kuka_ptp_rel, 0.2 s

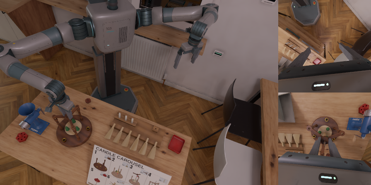R joints 100 77 -105 118 -91 84 95, 477 -454 222, 1 0 -100, -80 -60 -1, 33. L joints 116 58 -96 117 109 -98 59, 500 317 405, 0 0 -100, 0 100 0, 128. Torso joints 785. Base. Camera 1081 -379 1185, -50 33 -80, 44 89 10

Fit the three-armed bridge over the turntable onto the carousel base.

R: PTP_REL {A1 -0.38, A2 -0.05, A3 -0.12, A4 -0.05, A5 -0.29, A6 -0.39, A7 0.02}
R: GRIP(27.2)
